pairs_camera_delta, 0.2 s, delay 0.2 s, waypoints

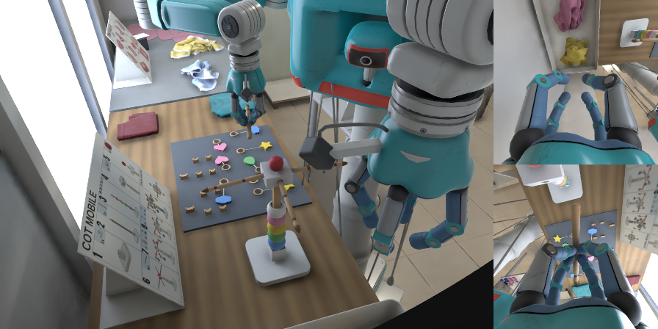R 4 -100 799, 6 78 62, -73 -39 56, 5, tips 0 -8 121, 10 0 121, 0 11 122, -11 0 122. L 147 63 354, 6 78 62, -80 -34 50, 30, tips 0 22 123, 22 0 123, 0 -22 123, -22 0 123. Base. Camera 771, -6 -78 -62

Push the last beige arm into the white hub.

R: position x=+33 y=+50 z=+14 rotation rx=-0.9 ry=-9.2 rz=-6.9 grip=-5 thumb thumb_x=-1 thumb_y=+11 thumb_z=-7 index index_x=-16 index_y=+0 index_z=-10 middle middle_x=-2 middle_y=-20 middle_z=-12 ring ring_x=+20 ring_y=-1 ring_z=-13 | L: position x=+0 y=+0 z=+0 grip=+1 thumb thumb_x=+0 thumb_y=+1 thumb_z=+0 index index_x=+0 index_y=+0 index_z=+0 middle middle_x=+0 middle_y=+0 middle_z=+0 ring ring_x=+0 ring_y=+0 ring_z=+0 | base forward=-1 left=+0 turn_left=+0.0
